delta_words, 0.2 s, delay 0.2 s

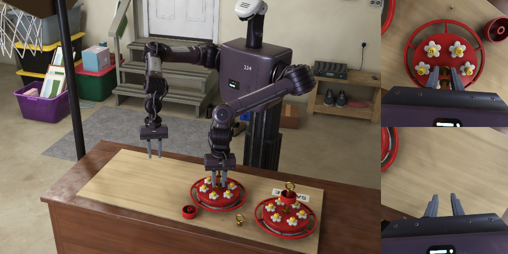R -136 849 1383, 3 98 -20, -99 0 -14, 28. L 115 881 1233, 0 100 0, -100 0 -7, 25. Base. Camera 954, 0 46 89, 100 -1 0

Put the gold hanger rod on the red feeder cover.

R right 0 tipaway 0 L up 1 cw 2 close 25 B500500500
